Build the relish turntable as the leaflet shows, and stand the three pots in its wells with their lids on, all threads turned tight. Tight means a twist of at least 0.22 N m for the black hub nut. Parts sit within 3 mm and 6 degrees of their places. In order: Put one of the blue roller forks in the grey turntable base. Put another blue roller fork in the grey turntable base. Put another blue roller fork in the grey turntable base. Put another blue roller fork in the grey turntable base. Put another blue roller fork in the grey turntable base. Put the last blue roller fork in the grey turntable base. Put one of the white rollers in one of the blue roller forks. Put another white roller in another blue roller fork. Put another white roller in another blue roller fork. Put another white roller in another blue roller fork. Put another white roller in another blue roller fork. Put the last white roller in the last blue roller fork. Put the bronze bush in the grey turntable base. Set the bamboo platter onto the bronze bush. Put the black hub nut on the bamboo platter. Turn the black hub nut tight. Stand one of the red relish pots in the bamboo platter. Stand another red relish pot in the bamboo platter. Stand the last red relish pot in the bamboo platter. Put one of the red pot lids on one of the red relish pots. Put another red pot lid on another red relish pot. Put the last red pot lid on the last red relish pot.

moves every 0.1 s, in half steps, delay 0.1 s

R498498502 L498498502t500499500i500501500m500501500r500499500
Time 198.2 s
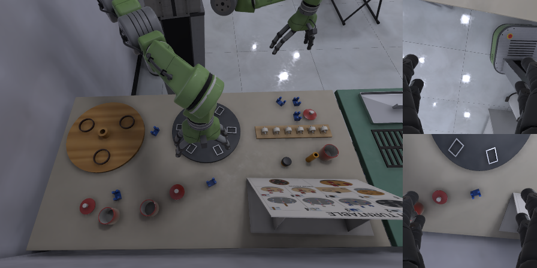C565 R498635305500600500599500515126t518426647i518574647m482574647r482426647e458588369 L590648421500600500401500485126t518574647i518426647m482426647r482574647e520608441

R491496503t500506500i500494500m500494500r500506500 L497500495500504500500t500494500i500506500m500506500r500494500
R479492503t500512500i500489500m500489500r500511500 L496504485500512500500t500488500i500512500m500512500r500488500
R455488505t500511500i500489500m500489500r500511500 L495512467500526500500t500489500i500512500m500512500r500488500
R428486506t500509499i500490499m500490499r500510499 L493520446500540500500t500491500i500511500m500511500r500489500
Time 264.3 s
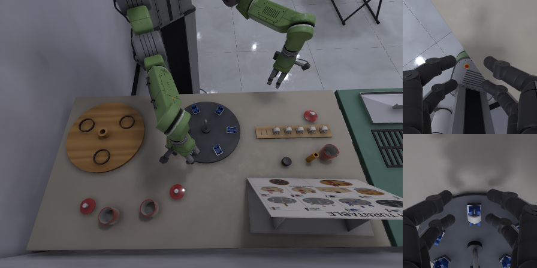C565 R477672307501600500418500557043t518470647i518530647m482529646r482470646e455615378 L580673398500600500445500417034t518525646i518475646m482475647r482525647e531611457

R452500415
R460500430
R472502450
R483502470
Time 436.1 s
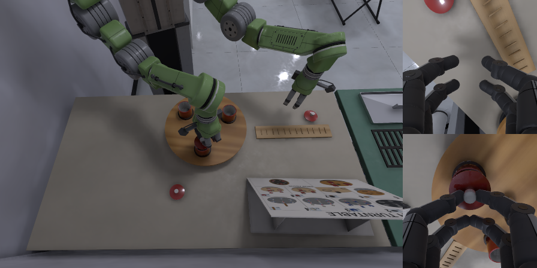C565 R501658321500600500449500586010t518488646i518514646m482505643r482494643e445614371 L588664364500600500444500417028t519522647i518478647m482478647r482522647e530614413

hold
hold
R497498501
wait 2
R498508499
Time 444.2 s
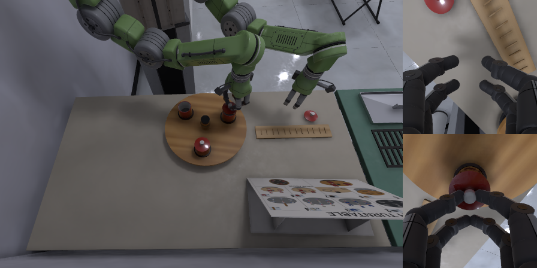C565 R528658357499600500449499586010t518487646i518513646m482506643r482495643e458614382 L588664364500600500444500417028t519522647i518478647m482478647r482522647e529614413

hold
hold
R498506499
R498516499
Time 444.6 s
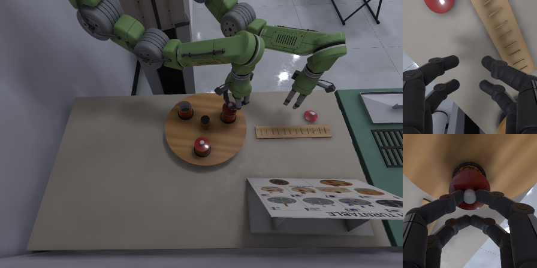C565 R528658357500600500449500586010t518487646i518513646m482506643r482495643e458614382 L588664364500600500444500417028t519522647i518478647m482478647r482522647e530614413

R498514499e503516497
R498508499e503514497
R496506500e503508499
R496506500e498500499
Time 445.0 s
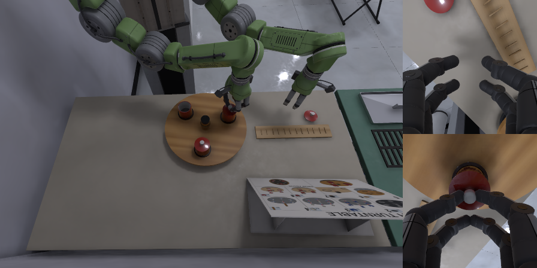C565 R528661357500600500449500586010t518487646i518513646m482506643r482495643e458617382 L588664364500600500444500417028t519522647i518478647m482478647r482522647e530615413

R497506501
R497502501
hold
hold
Rt500507497i500491496m500494497r500506497
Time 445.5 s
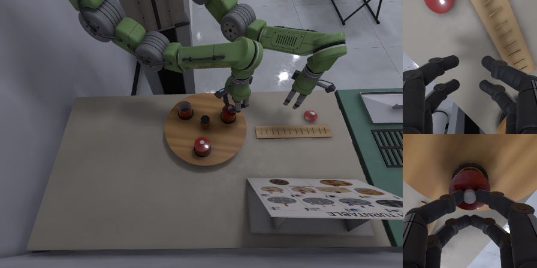C565 R528662357500600500449500586010t518487646i518514646m482506643r482494643e457617382 L588664364500600500444500417028t519522647i518478647m482478647r482522647e530615413

Rt500499500i500499500m500499500r500501500
Ri500501500m500501500r500499500
Rt500498500i500501500m500502500r500498500
Rt500499500i500502500m500502500r500498500
R497494501t500498500i500502500m500502500r500497500 L499498502
R497482501t500495500i500506500m500509501r500491501 L510500502500496500500
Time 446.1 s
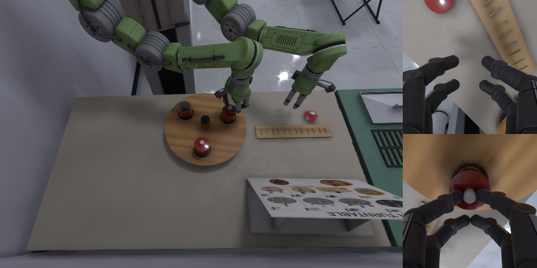C565 R528662357500600500449500586016t518484647i518516646m482508644r482492644e457617382 L588664364500600500444500417028t519522647i518478647m482478647r482522647e530615413

R496470500i500504500m500510502r500490502 L525502503500492500500
R486468497i500503500m500509502r500491502 L550508504500484500500
R474472490m500506502r500494502 L573514504500478500500
R449478477t500499500i500501500 L584522504499472497500
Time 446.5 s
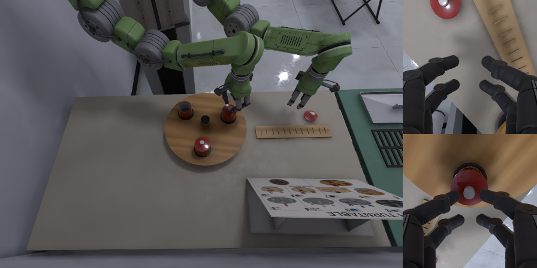C565 R527656356500600500449500586025t518480647i518520647m482518646r482482646e456615382 L596666365499600500451500413028t519522647i518478647m482478647r482522647e537614410

R425482466 L582532503499474497500
R402486454m500501500r500499500 L561546504499480497500
R386488446r500499500 L537552503499488497500
R378492443 L514538503499494497500
